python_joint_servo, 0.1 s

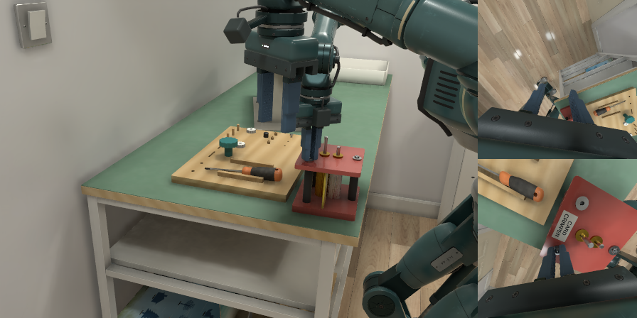R joints 109 6 -108 99 -73 72 145, 380 42 932, 0 0 -100, -85 -52 0, 10. L joints 130 63 -109 98 -69 105 78, 423 345 1105, 0 -1 -100, 69 -73 0, 46. Torso joints 355. Base. Camera 351 989 1310, 18 -90 -39, -98 -20 1
right.servo_j([1.903, 0.113, -1.882, 1.731, -1.276, 1.261, 2.538])
right.gripper.move(0.010)
left.servo_j([2.274, 1.092, -1.894, 1.707, -1.212, 1.830, 1.368])
left.gripper.move(0.046)
torso.move(0.355)
base.move(0.000, 0.000, 0.000)

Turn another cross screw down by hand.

right.servo_j([1.900, 0.118, -1.880, 1.732, -1.271, 1.262, 2.525])
right.gripper.move(0.025)
left.servo_j([2.275, 1.092, -1.893, 1.707, -1.211, 1.830, 1.369])
